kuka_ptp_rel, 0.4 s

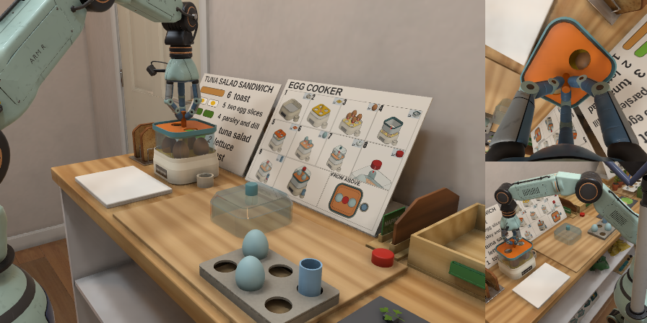R joints -30 36 63 -4 75 25, 525 298 174, 1 0 -100, 100 9 1, 7, tips 0 -12 146, 10 6 146, -10 6 146. Torso joints 280. Base. Camera -43 -716 395, 58 76 -30, 80 -60 0

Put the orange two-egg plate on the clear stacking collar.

PTP_REL {A1 0.00, A2 0.07, A3 0.17, A4 -0.01, A5 -0.24, A6 0.02}
GRIP(15.0)
SET_thumb({thumb_x 0.0, thumb_y -22.1, thumb_z 10.4})
SET_index({index_x 25.4, index_y 16.6, index_z 16.4})
SET_middle({middle_x -26.1, middle_y 15.3, middle_z 16.2})
